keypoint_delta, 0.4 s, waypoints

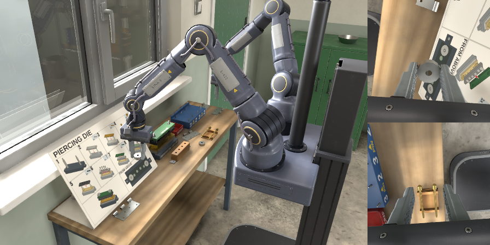R 202 690 1595, 0 100 0, 89 0 -46, 40. L -166 702 1071, 0 100 0, -96 0 27, 31. Base. Camera 862, 0 46 89, 100 -1 0

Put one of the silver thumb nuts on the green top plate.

R500500500 L530500600529500483469500520 B500500500
